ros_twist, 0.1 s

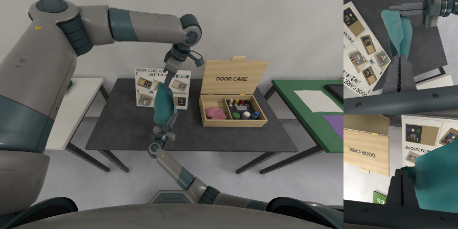R 607 -22 157, 90 -43 0, 43 90 0, 2. L 614 29 381, 12 32 -94, -94 35 0, 3. Base. Head 0 52. Camera 131 1 770, 61 0 -79, 0 -100 0

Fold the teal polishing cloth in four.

right_twist: {linear: {x: 0.000, y: 0.000, z: 0.000}, angular: {x: 0.00, y: 0.00, z: 0.00}}
right_gripper: {position: 0.003}
left_twist: {linear: {x: 0.000, y: 0.000, z: 0.000}, angular: {x: 0.00, y: 0.00, z: 0.00}}
left_gripper: {position: 0.004}
cmd_vel: {linear: {x: 0.000, y: 0.000}, angular: {z: 0.00}}
head: {pan: 0.00, tilt: 0.00}
